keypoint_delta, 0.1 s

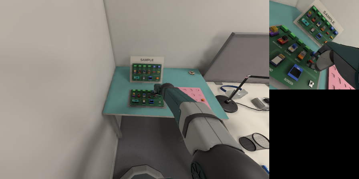R 157 566 433, 0 100 5, 5 -5 100, 5, tips 15 32 125, 16 61 126, 6 43 69. Base. Head 83 49. Camera 605, 0 76 65, 100 0 0

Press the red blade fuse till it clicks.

R500488498500501500500500501t500500500i500500500m500500502 B500500500 E500500
